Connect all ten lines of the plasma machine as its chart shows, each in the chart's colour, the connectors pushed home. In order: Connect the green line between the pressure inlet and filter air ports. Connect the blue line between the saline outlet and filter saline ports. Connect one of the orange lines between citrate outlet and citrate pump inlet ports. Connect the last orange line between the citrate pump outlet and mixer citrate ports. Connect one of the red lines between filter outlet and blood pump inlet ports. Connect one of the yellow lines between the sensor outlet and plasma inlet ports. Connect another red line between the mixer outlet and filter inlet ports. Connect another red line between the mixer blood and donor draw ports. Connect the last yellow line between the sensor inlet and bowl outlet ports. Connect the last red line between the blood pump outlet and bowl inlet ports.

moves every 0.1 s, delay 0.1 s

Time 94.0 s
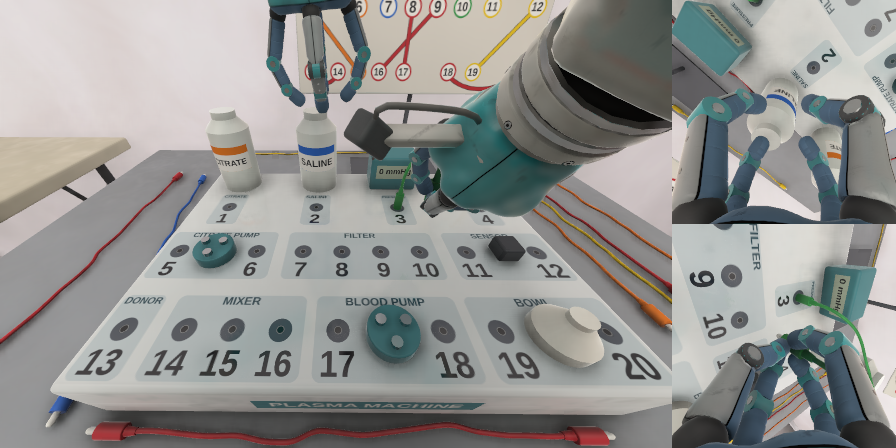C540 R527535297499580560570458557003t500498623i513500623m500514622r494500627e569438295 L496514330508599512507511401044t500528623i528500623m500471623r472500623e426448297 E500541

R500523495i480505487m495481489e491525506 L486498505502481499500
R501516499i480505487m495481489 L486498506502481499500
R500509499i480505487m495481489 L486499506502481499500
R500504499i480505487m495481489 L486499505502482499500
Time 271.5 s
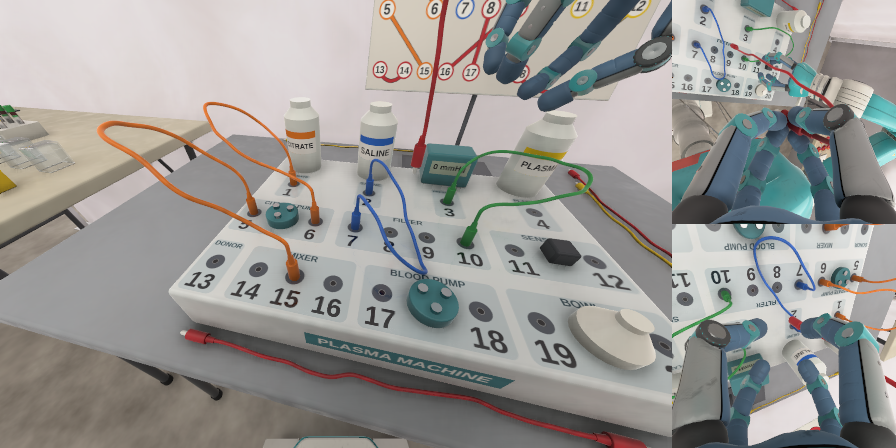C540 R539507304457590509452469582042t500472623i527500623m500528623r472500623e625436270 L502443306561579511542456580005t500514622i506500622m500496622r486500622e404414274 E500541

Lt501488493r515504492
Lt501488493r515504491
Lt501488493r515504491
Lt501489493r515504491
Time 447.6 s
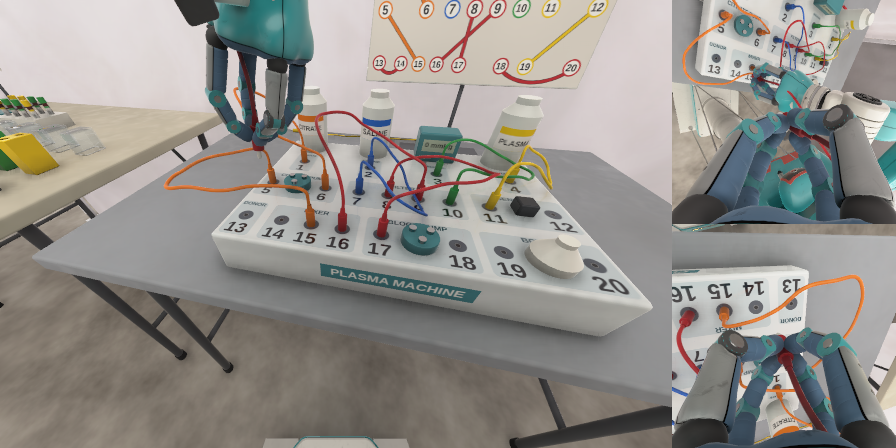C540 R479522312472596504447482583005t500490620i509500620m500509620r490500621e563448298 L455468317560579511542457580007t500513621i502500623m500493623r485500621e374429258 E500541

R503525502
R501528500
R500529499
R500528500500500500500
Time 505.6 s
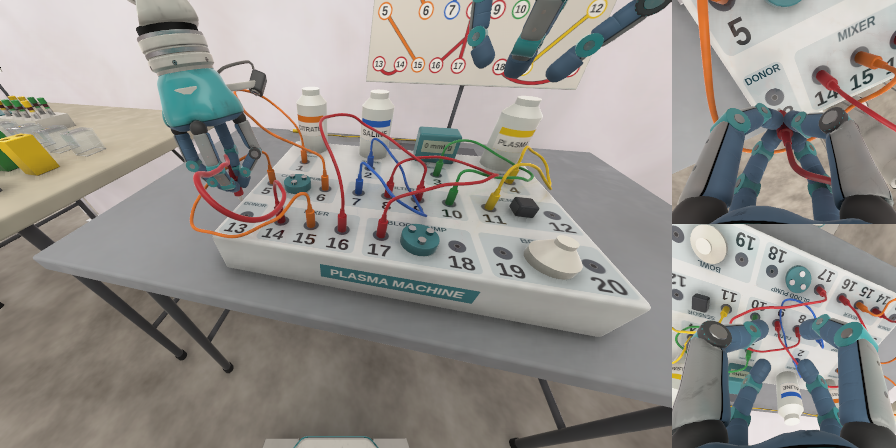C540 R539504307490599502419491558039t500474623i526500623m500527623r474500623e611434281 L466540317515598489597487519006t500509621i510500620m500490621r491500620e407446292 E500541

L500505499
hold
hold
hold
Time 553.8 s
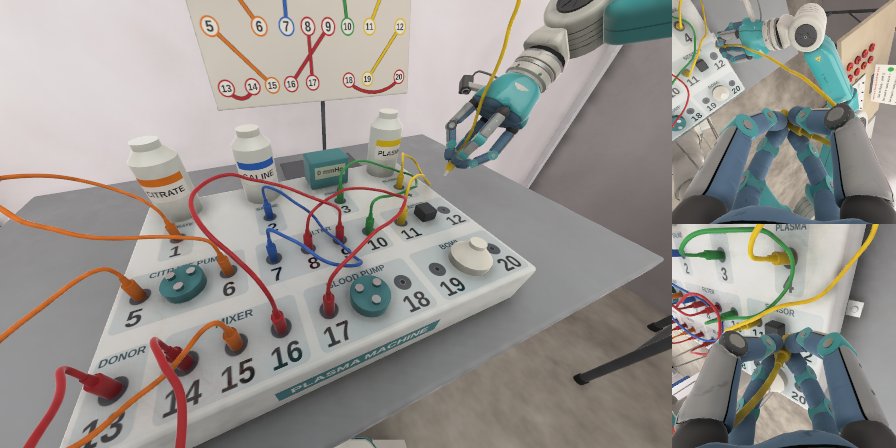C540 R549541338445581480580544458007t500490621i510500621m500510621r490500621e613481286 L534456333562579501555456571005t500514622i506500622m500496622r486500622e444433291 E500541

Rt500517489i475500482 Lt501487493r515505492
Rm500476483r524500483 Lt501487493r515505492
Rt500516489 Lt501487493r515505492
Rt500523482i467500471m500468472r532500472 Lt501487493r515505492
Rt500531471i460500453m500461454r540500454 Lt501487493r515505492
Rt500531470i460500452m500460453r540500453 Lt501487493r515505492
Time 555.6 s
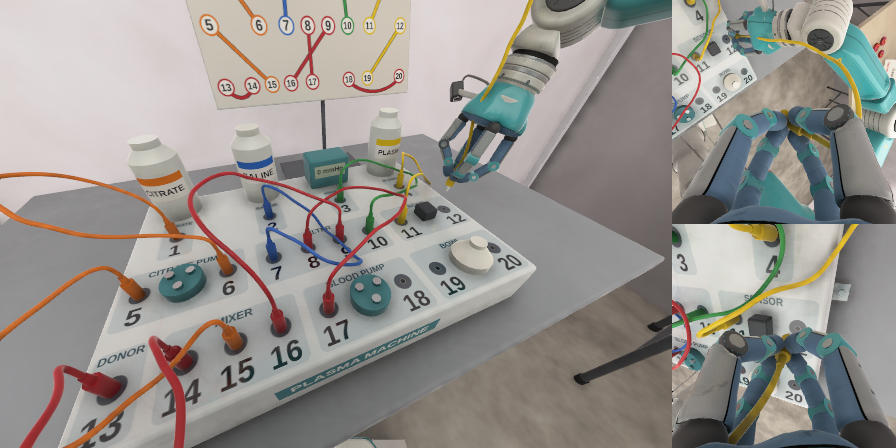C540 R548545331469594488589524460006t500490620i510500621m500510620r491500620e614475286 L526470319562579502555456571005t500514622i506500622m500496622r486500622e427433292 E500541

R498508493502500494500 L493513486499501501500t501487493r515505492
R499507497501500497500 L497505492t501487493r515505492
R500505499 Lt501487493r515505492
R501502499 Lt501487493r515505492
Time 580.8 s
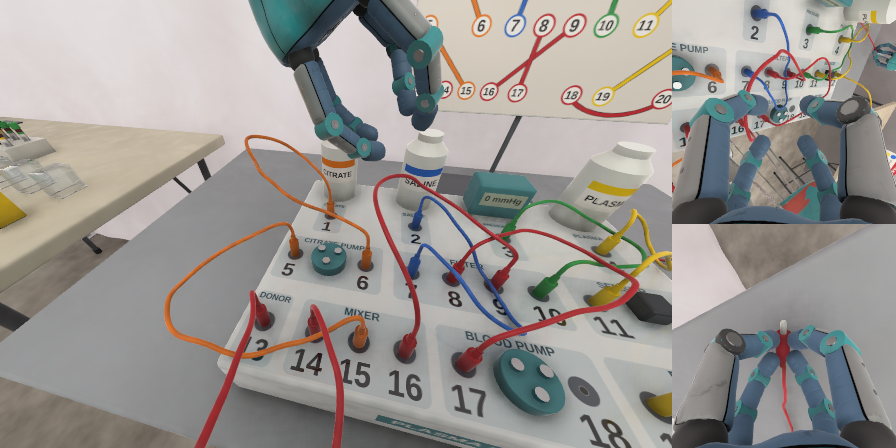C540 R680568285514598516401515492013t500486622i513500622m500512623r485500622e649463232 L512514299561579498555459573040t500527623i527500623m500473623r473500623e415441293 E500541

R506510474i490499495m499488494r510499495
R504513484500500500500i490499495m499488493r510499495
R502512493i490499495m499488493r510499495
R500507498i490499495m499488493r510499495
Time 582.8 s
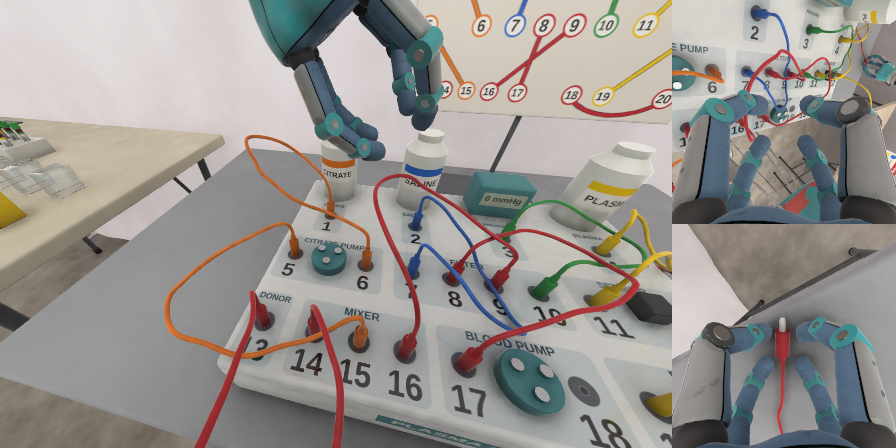C540 R683575273514598515401514496033t500476623i523500623m500523623r477500623e650465229 L512514299561579498555459573040t500527623i527500623m500473623r473500623e415441293 E500541

R500491499
R499487500500499500500
R499484500498497500500t500496500i505500500m500504500r496500500
R498485500495494499500t500495500i506500500m500505500r495500500
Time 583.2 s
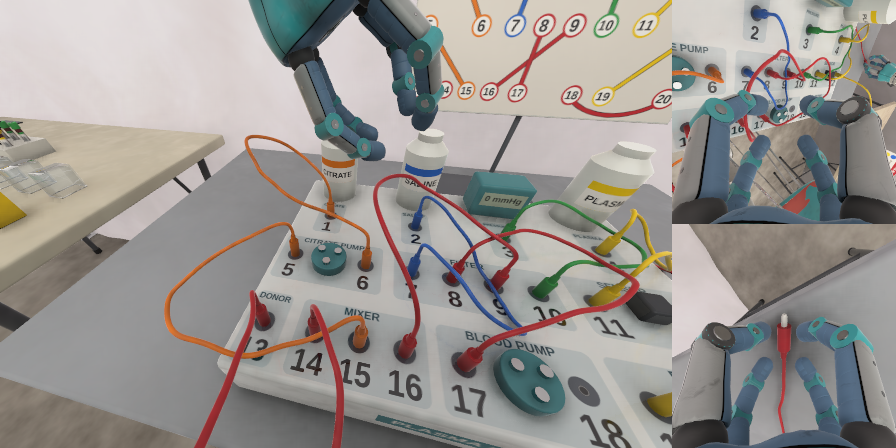C540 R683572273514598515401514495034t500476623i523500623m500524623r477500623e650462228 L512514299561579498555459573040t500527623i527500623m500473623r473500623e415441293 E500541

R497488501493491499500i505500500
R496493501490489500500
R496497502489487500500
R497499502488486500500
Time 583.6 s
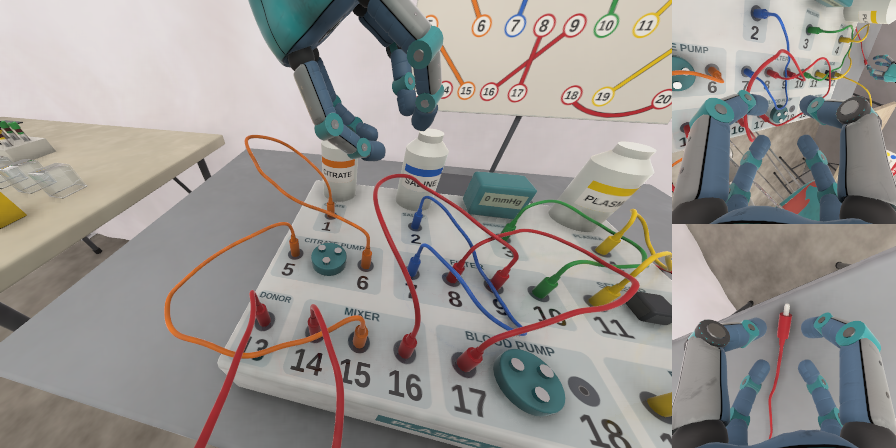C540 R682568273513599506403514481043t500471623i528500623m500528623r472500623e649460229 L512514299562579498555459573040t500527623i527500623m500473623r473500623e415441293 E500541

R498499502488486499500e498504513
R497499502488486499500
R498498503488486499500
R498499502488486500500
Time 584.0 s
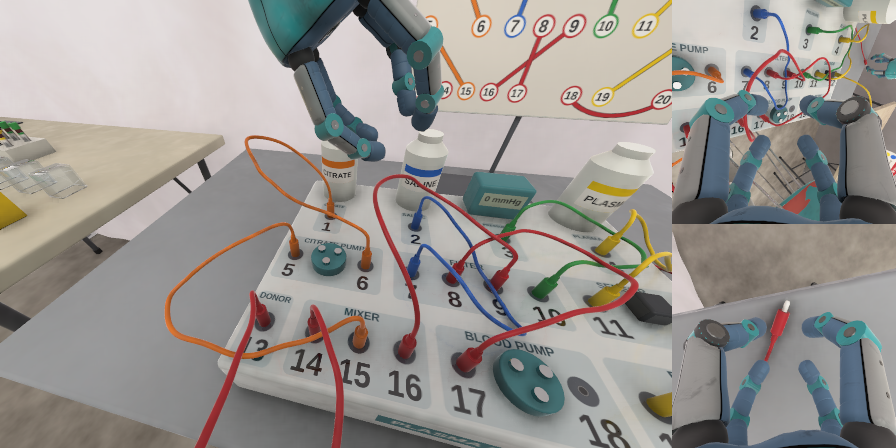C540 R681568274514599491409510459043t500471623i529500623m500528623r472500623e649463234 L512514299562579498555459573040t500527623i527500623m500473623r473500623e415441293 E500541

R498498502488485500500
R497498503489485499500
R498499502489486499500
R498499502488487499500
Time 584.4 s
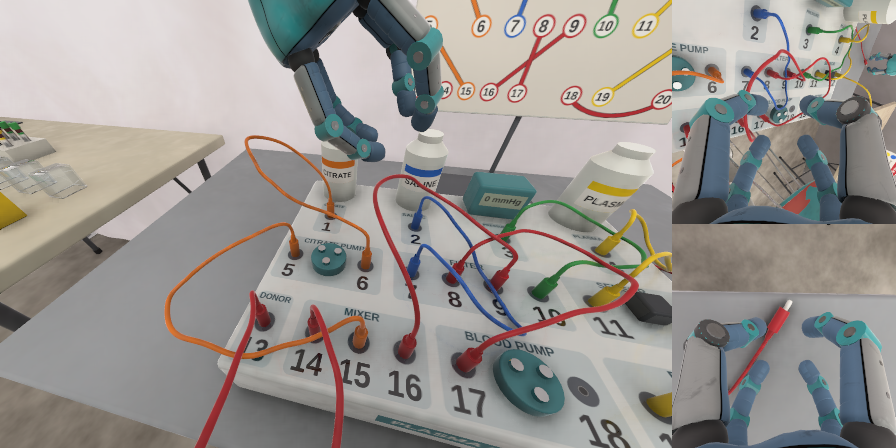C540 R680567275519596478421501438044t500471623i529500623m500528623r472500623e648466239 L512514299561579498555459573040t500527623i527500623m500473623r473500623e415441293 E500541

R498499503488486500500
R498499503488486500500
R497499502488486499500
R497499502488486499500
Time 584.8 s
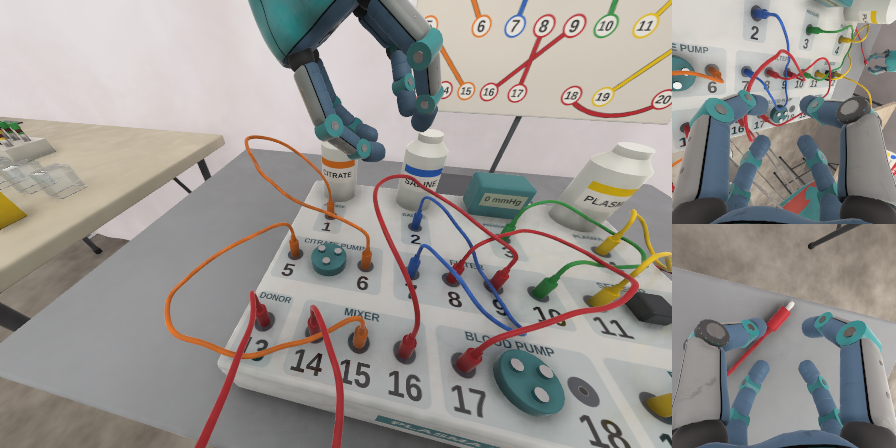C540 R679567276525590465436489424044t500471623i529500623m500528623r472500623e646470244 L512514299561579498555459573040t500527623i527500623m500473623r473500623e415441293 E500541

R498498502489486500500
R498499502489486500500
R497499502488486499500
R497499502488485499500
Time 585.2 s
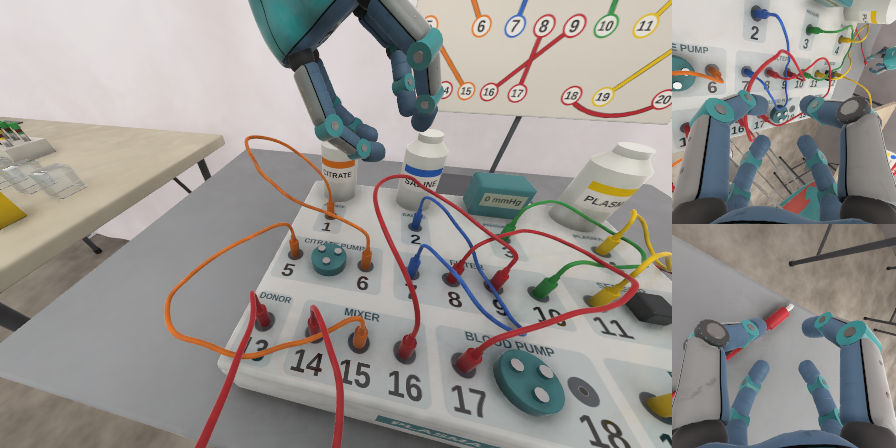C540 R679567277534583457454475415044t500471623i529500623m500528623r472500623e644473249 L512514299561579498555459573040t500527623i527500623m500473623r473500623e415441293 E500541

R498499502488485499500
R498499502488486499500
R497499503489487500500
R497499502490488500500
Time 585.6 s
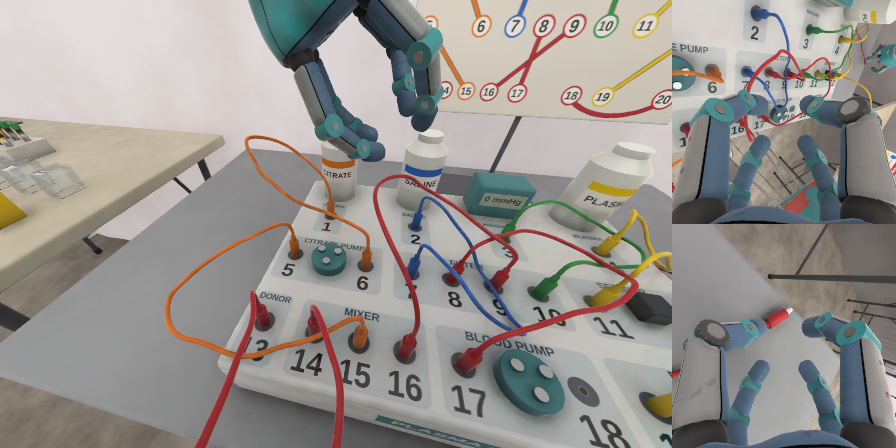C540 R678567278546574451473459413044t500471623i529500623m500528623r472500623e642475254 L512514299561579498555459573040t500527623i527500623m500473623r473500623e415441293 E500541

R497499502492489500500
R497498502494492500500
R498498502496496499500
hold
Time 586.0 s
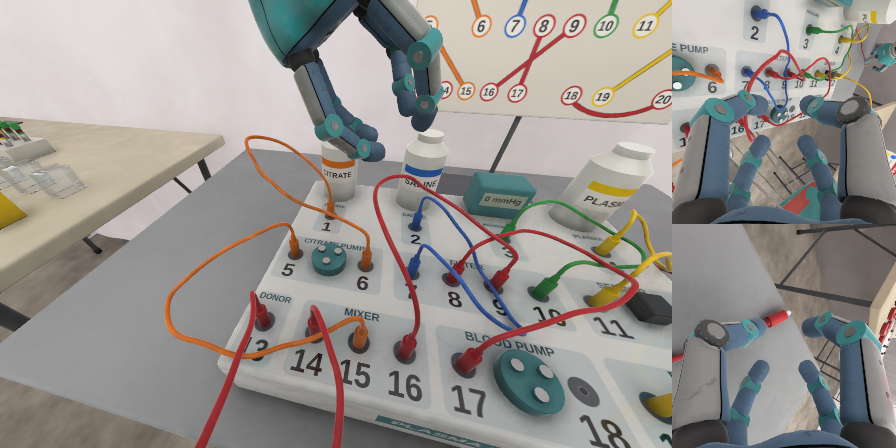C540 R677567279554568450487449415044t500471623i529500623m500528623r472500623e641477256 L512514299561579498555459573040t500527623i527500623m500473623r473500623e415441293 E500541

R500499500500500500500
hold
hold
R505501496t500502500i498500500m500499500r501500500
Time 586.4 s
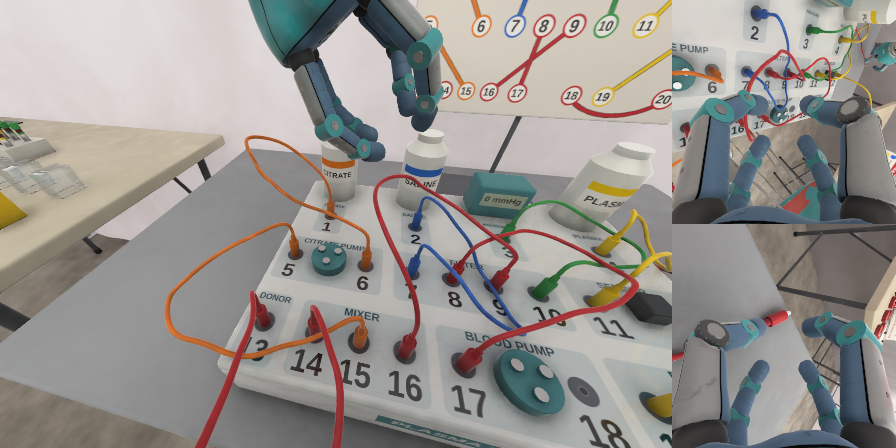C540 R676567280555567450488447416044t500471623i529500623m500528623r472500623e640477257 L512514299561579498555459573040t500527623i527500623m500473623r473500623e415441293 E500541

R510505492t500507497i491500497m500491497r509500497
R514509488t500504500i497500500m500497500r503500500
R515511487t500505498i493500498m500494498r506500498
R512512490t500511496i485500494m500485494r515500494
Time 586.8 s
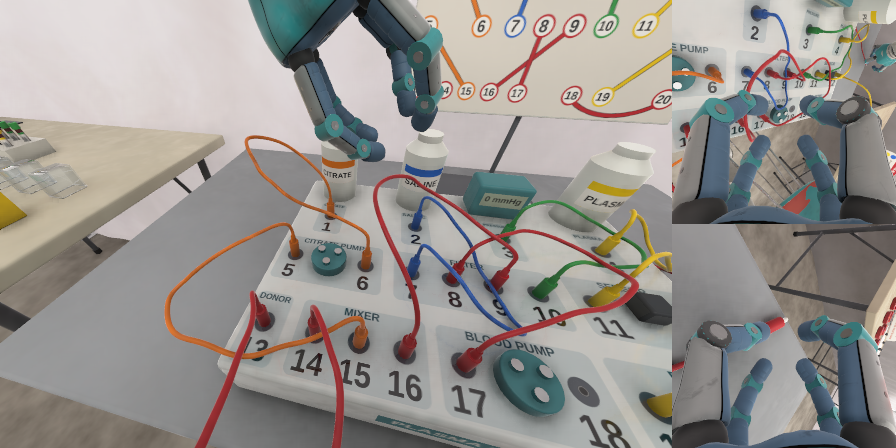C540 R680569277555567450487447416034t500476622i524500622m500524622r477500622e641479256 L512514299562579498555459573040t500527623i527500623m500473623r473500623e415441293 E500541

R507512494t500501500i498500500m500498500r502500500
R503509497t500506498i490500497m500490497r510500497
R502506498t500494503i508500504m500508504r492500504
hold
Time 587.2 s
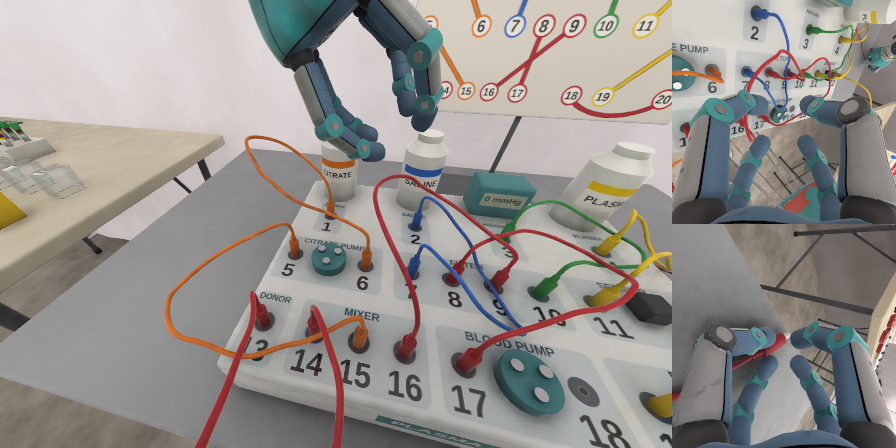C540 R684575274555567450487447416022t500481621i517500620m500517620r483500620e640483256 L512514299561579498555459573040t500527623i527500623m500473623r473500623e415441293 E500541

R500500499t500494503r490500504
Rt500500502i498500501m500498501r499500502
Rt500502502r501500502
Rt500503501r502500501
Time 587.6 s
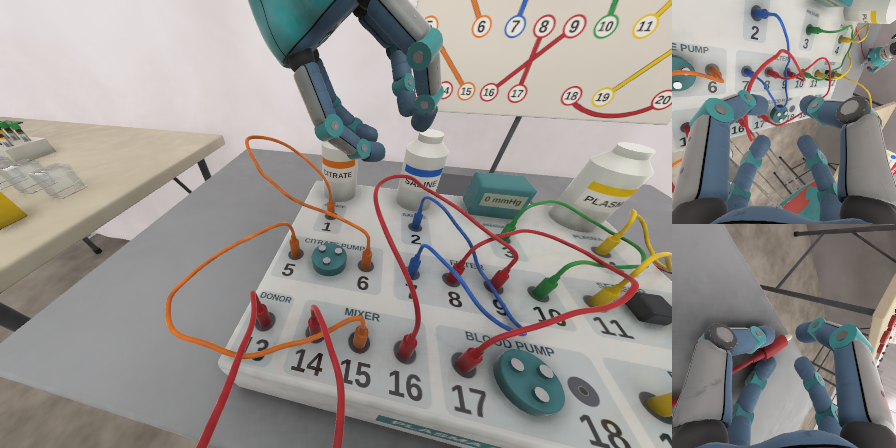C540 R684575274555567450487447416028t500480622i522500623m500522623r481500622e640484256 L512514299562579498555459573040t500527623i527500623m500473623r473500623e415441293 E500541

Rt500504501i495500500m500495500r503500501
R500500499499500500500t500501500i495500500m500495500r499500500
R500500499t500499500i495500500
Ri495500500m500495500
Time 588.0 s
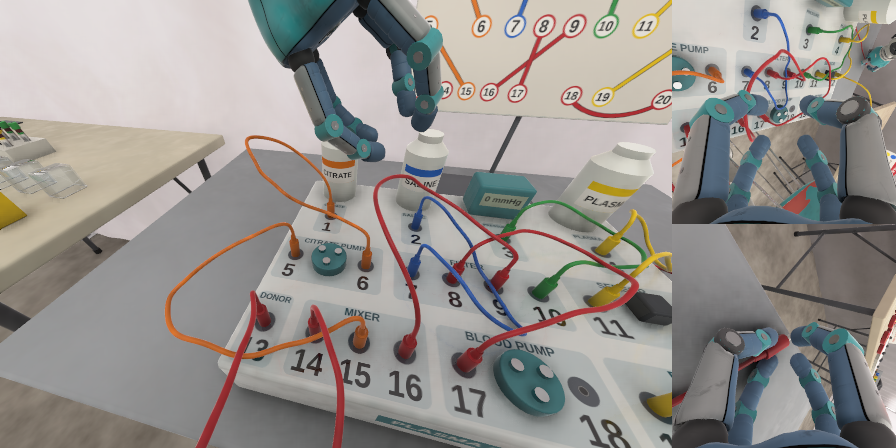C540 R684575274555567450487447416019t500484623i516500623m500516623r483500623e640484256 L512514299562579498555459573040t500527623i527500623m500473623r473500623e415441293 E500541

Ri495500500m500495500
Ri495500500m500495500
Ri494500500m500495500
Ri494500500m500495500
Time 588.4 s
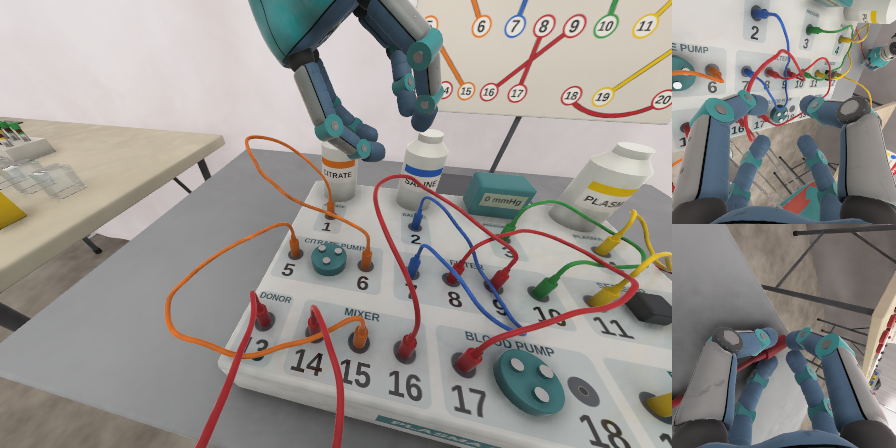C540 R684575274555566449487447416014t500483623i511500623m500511623r483500622e640484256 L512514299562579498555459573040t500527623i527500623m500473623r473500623e415441293 E500541

Ri494500500m500495500
Ri495500499m500494499
Rt500504498i492500495m500493495r505500498
Rt500511495i482500487m500482488r515500493
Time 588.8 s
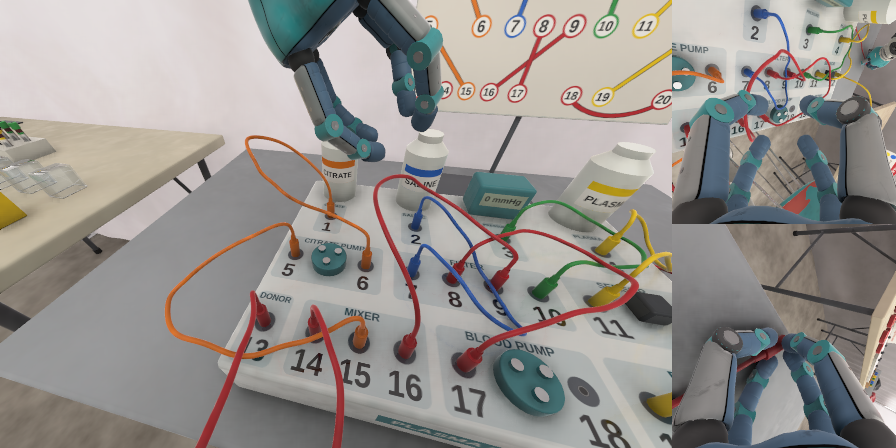C540 R684575274555566449487447416011t500483623i507500625m500508624r483500622e640484256 L512514299562579498555459573040t500527623i527500623m500473623r473500623e415441293 E500541

Rt500518490i473500478m500474479r524500485
Rt500515491i476500481m500476482r522500487
Rt500511494i481500486m500481487r516500491
Rt500510495i481500487
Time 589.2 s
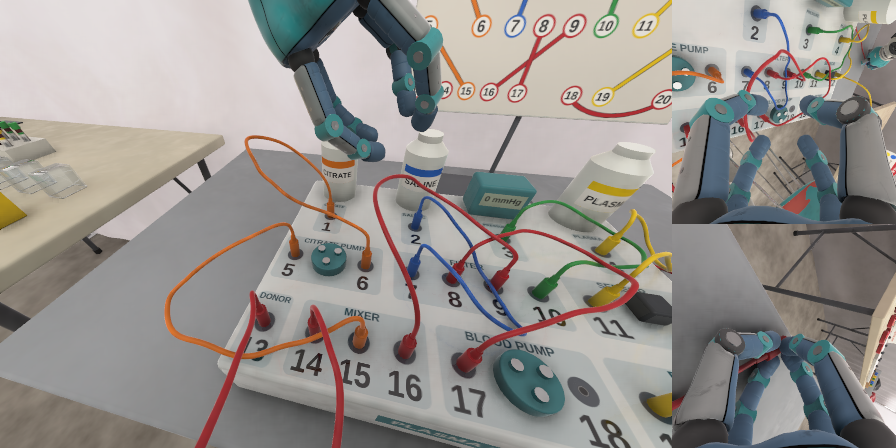C540 R684576274555566449487447416005t500487621i504500622m500506622r485500621e640484256 L512514299562579498555459573040t500527623i527500623m500473623r473500623e415441293 E500541

hold
hold
R499494499
R498489499
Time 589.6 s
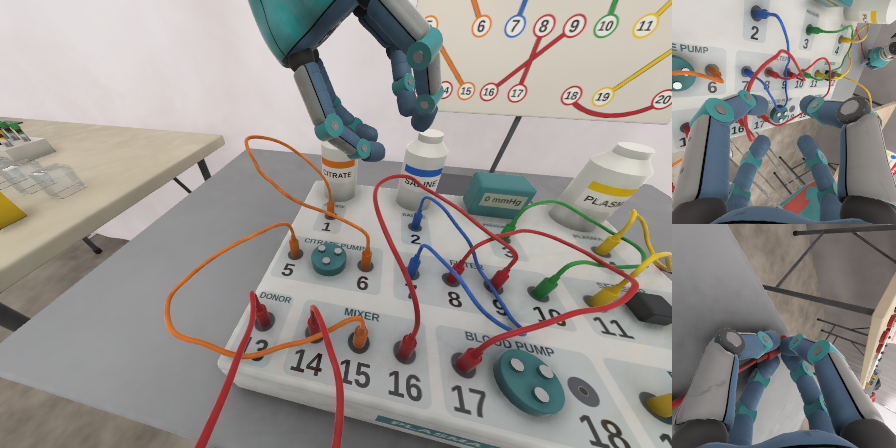C540 R684576274555566449487447416006t500486622i504500622m500506622r485500621e640484256 L512514299562579498555459573040t500527623i527500623m500473623r473500623e415441293 E500541

R497481498501501500500
R493474496500502500500
R487471494500504500500
R482470492500507501500
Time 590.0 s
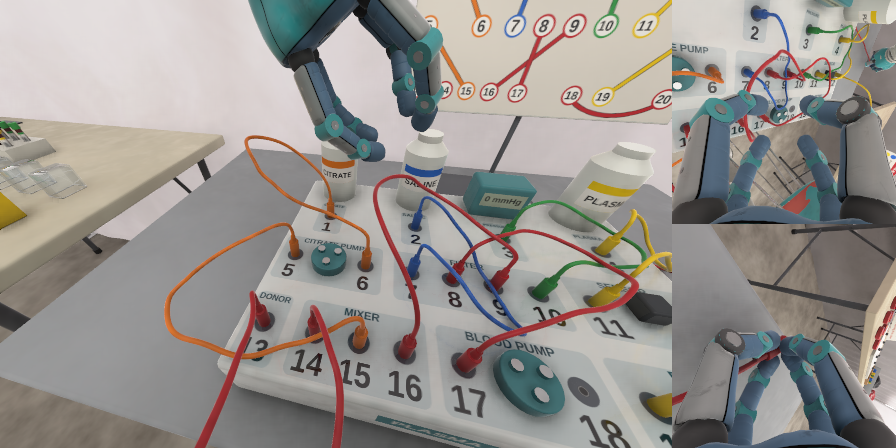C540 R683568273554566449486447416006t500486622i504500622m500506622r485500621e642477253 L512514299561579498555459573040t500527623i527500623m500473623r473500623e415441293 E500541

R477470490500509501500
R473470488500511500500t500512493i480500485m500480486r518500490
R472470487500512500500
R472471487500512500500t500513492i478500483m500478483r520500488
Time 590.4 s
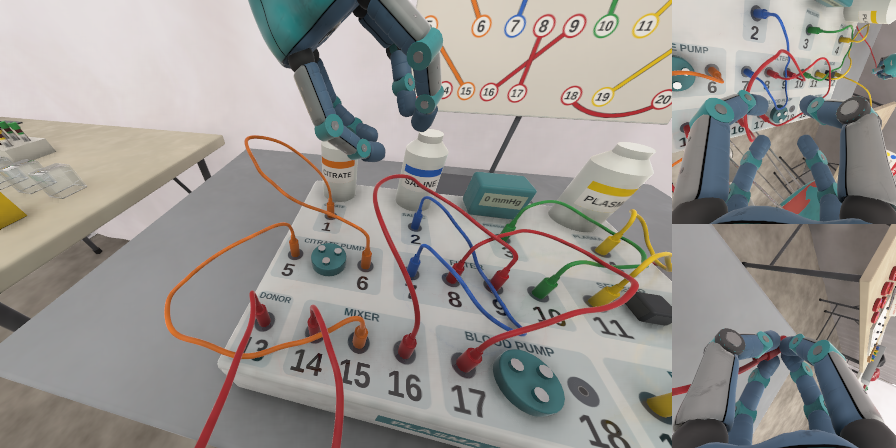C540 R673555269547567443476447419006t500486622i504500622m500506622r485500621e645467248 L512514299561579498555459573040t500527623i527500623m500473623r473500623e415441293 E500541

R472471487500512500500t500515491i475500481m500475481r523500486
R472471487500511500500i474500479m500474479r524500484
R473471488500511500500t500515491m500474480
R475474489500511501500t500514492i477500482m500477482r521501487
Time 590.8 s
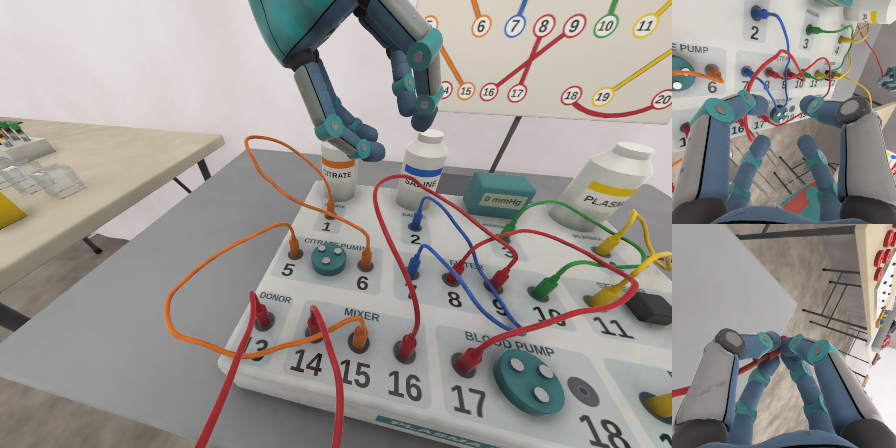C540 R660543263537567436462447424005t500487621i504500622m500506622r486500621e646459242 L512514299561579498555459573040t500527623i527500623m500473623r473500623e415441293 E500541

R481480491499508501500t500515491i475500480m500474480r524501485
R488487494499505500500t500510495i481500487m500481487r517501491
R495493497500503500500i482500487r516501491
Rr516501491
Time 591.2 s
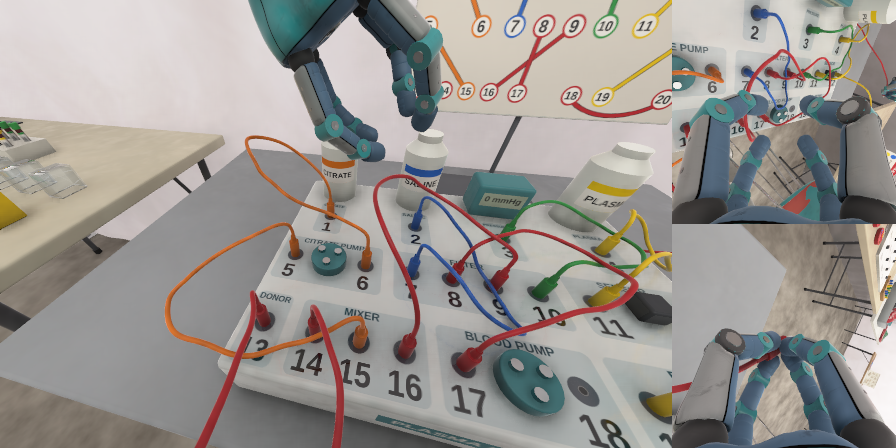C540 R652534260529567431454447429005t500487622i504500622m500506622r485500621e647455238 L512514299561579498555459573040t500527623i527500623m500473623r473500623e415441293 E500541

R500499499r517501491
hold
hold
R500499501 B500500499
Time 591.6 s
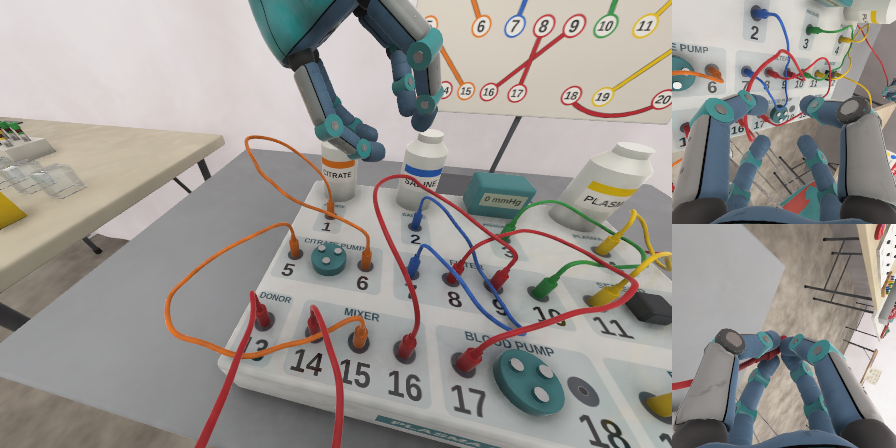C540 R651533259528567431453447430006t500486622i504500622m500506622r485500622e647455238 L512514299561579498555459573040t500527623i527500623m500473623r473500623e415441293 E500541

L501499499 B500500498
R499499502 L502499499 B500500496
R499499502500499500500 L502499499500501500500 B499500493
R499499502 L503498499 B499500491
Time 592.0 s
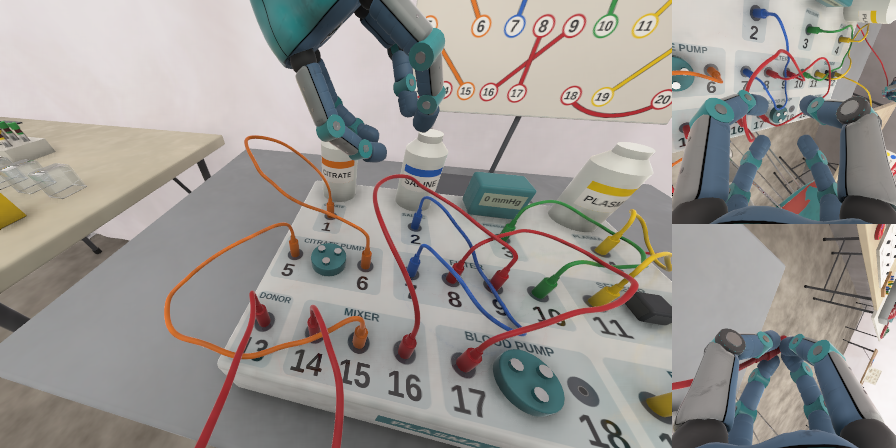C540 R651534260528567431453447430006t500486622i504500622m500506622r485500622e647455238 L513514299562579498555459573040t500527623i527500623m500473623r473500623e415441293 E500541

R499498502 L503498497500501500500 B499499490
R499499506500499500500 L503499498 B499499489
R498499509500498500500 L502499499500501500500 B499499488
R497499510500498500500e497500511 L503499499 B499498487
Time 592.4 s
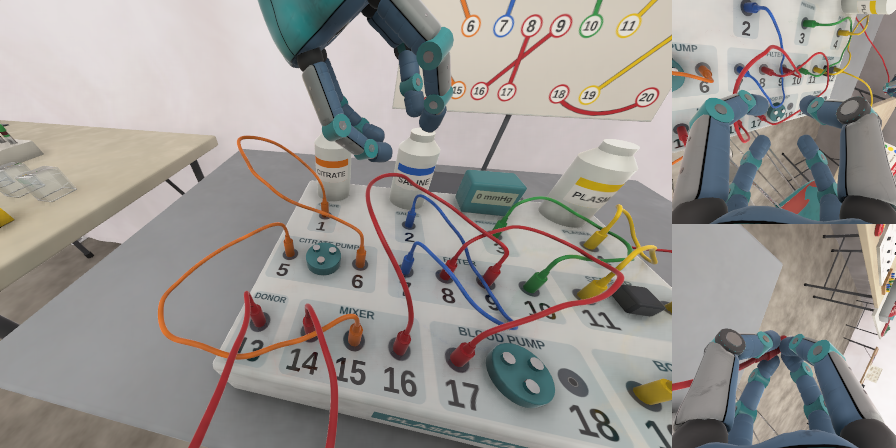C540 R651534262529567431454447429006t500486622i504500622m500506622r485500622e647456240 L514514299561579497556459572040t500527623i527500623m500473623r473500623e416441293 E500541

R497498511500498500500e497501511 L503499499 B499498485
R497498513500497500500e497503511 L503498499 B499497484
R496499513500497500500 L503498499500501500500 B498497483
R495499515501497500500r517501490 L502499498 B498496482
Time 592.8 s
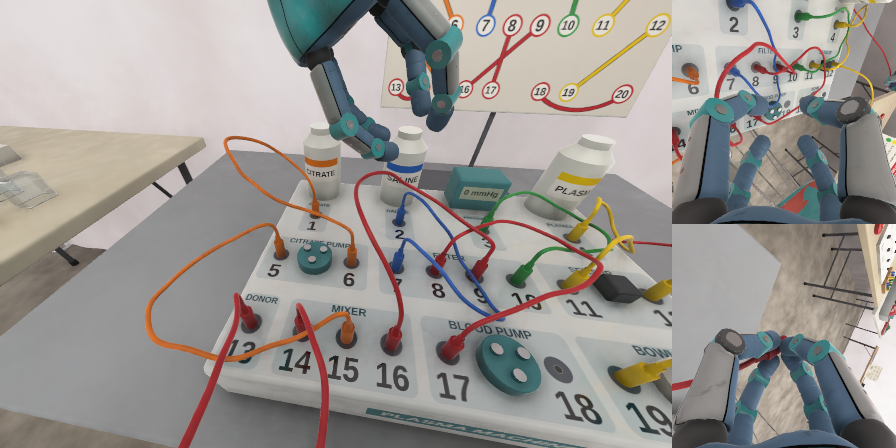C540 R649533267531567432457446428006t500486622i504500622m500506622r485500622e645456244 L515513299561579496557459572040t500527623i527500623m500473623r473500623e417442293 E500541

R495499516501497500500r517501490 L503499498 B498495479
R495499517500497500500r517501490 L504498499 B498494479
R494499519500497500500r517501491 L504499499500501500500 B498494478
R493498520500496500500r517501491 L503499499 B498493477
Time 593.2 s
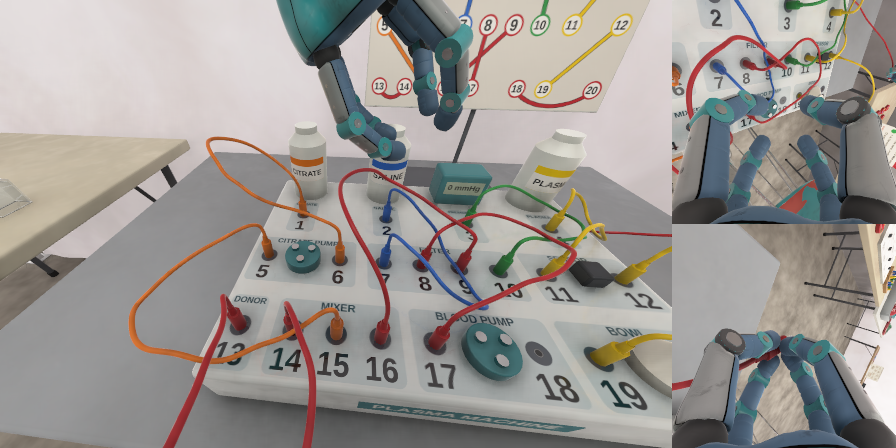C540 R647533275534567434460447425006t500486622i504500622m500506622r485500621e644458250 L517513298561579496557459571040t500527623i527500623m500473623r473500623e418442294 E500541

R492498520500496500500r517501491 L503499499 B498492476
R492499520500496500500r517501490 L503498498 B497491476
R492499522500496500500r517501490 L503498498 B497490476
R490498522500496500500r517501490 L502499498 B497489473
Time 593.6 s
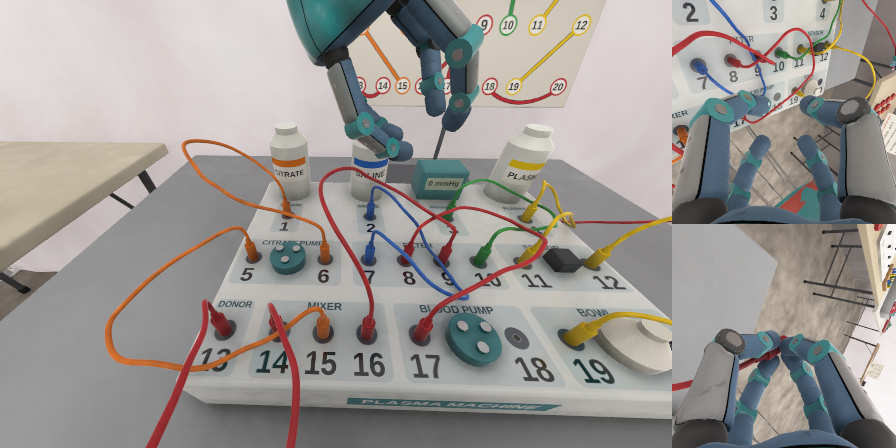C540 R644533284538567436464447423006t500486622i504500622m500506622r485500622e640461257 L518513298561579495558459571040t500527623i527500623m500473623r473500623e419443294 E500541

R491499521500496500500r517501491 L503499499500501500500 B497488473
R490499522501495500500r517501491 L503499500 B497487472
R489498522501495500500r517501491 L504499499 B497487471
R488498522500495500500r517502490 L503498498 B497485472
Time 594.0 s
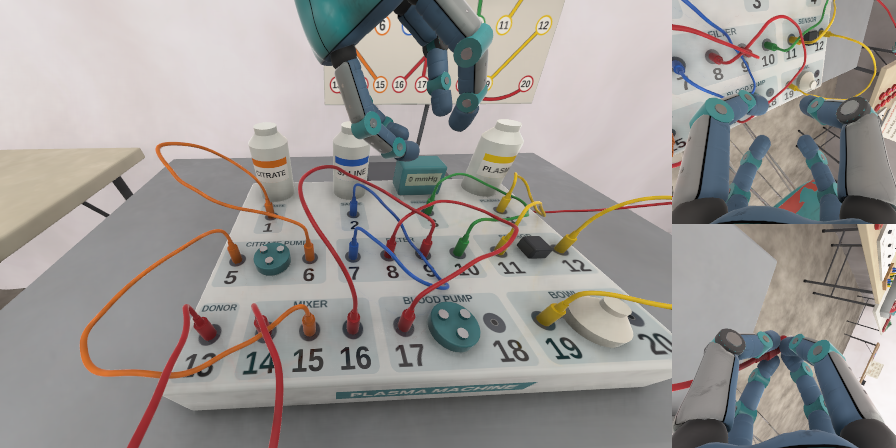C540 R640533294542567439470447421006t500486622i504500622m500506622r485500622e636463265 L519513298561579494559460570040t500527623i527500623m500473623r473500623e420443294 E500541

R488499522500495499500r517502490 L503498499 B498484471
R488499522500496499500r517502490 L503499499 B498483471
R487499523500496500500r517502490 B498482473
R485498523500495501500r517502491 L501498499 B498482471
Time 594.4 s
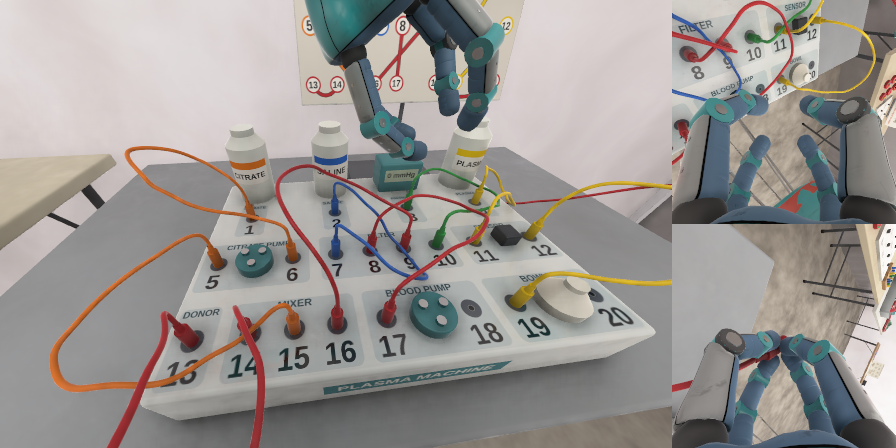C540 R634533304547566442475447419006t500486622i504500622m500506622r485500622e630466273 L521513298561579494559460570040t500527623i527500623m500473623r473500623e422443295 E500541

R487498519501495500500r517502491 L502498498 B499481470
R487499519501495500500r517502490 L503499498 B499480471
R487499521500496500500r517502490 L503499499 B500479473
R484498521500495500500r517502490 B500478472
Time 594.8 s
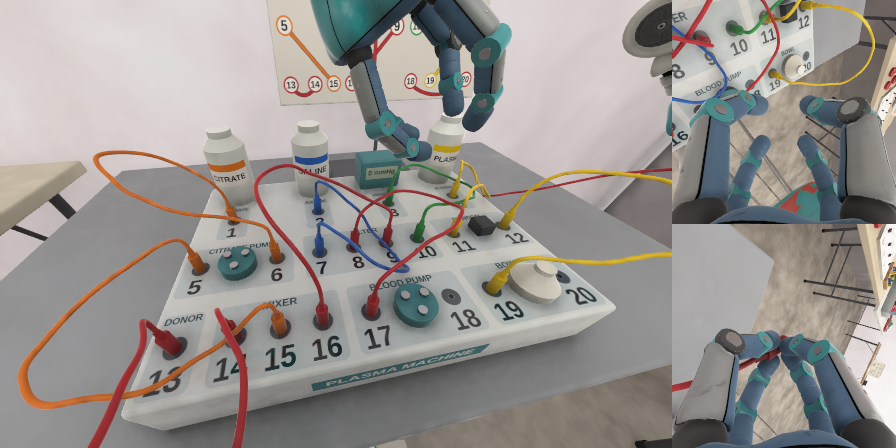C540 R628533314550567446481447417006t500486622i504500622m500506622r485500622e623468280 L522513298561579494559460570040t500527623i527500623m500473623r473500623e422443295 E500541

R486498518500495500500r517502490 L501498499 B501477475
R485498518500495500500r517502490 B501476474
R487498517500496500500r517502491 L501499499 B502475475
R485499517501496500500r517502491 L501499500 B502474475
